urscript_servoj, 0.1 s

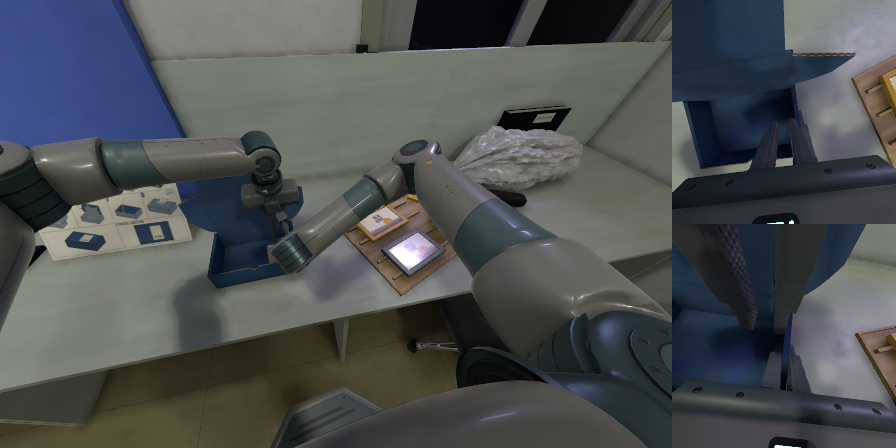R joints 83 20 -112 120 -148 90 -63, 606 -59 29, 67 -7 -74, -10 -99 0, 9. L joints 96 12 -100 95 87 -79 77, 611 -31 122, 12 -1 -99, -11 -99 0, 21. Torso joints 633. Base. Head -20 46. Camera 133 -30 609, 65 -24 -72, -34 -94 0
servoj([1.4513, 0.3429, -1.9630, 2.0946, -2.5805, 1.5701, -1.1003]) # right
rq_move(237) # right
servoj([1.6688, 0.2125, -1.7465, 1.6581, 1.5249, -1.3801, 1.3435]) # left
rq_move(213) # left
set_torso([0.633])
set_base([0.000, 0.000, 0.0000])
set_head([-0.3506, 0.8003])

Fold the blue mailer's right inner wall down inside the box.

servoj([1.4817, 0.4251, -1.9762, 2.0691, -2.5910, 1.4519, -1.1848]) # right
rq_move(242) # right
servoj([1.7161, 0.3417, -1.7012, 1.6935, 1.6538, -1.4613, 1.2928]) # left
rq_move(197) # left
set_torso([0.634])
set_base([0.000, 0.000, -0.0003])
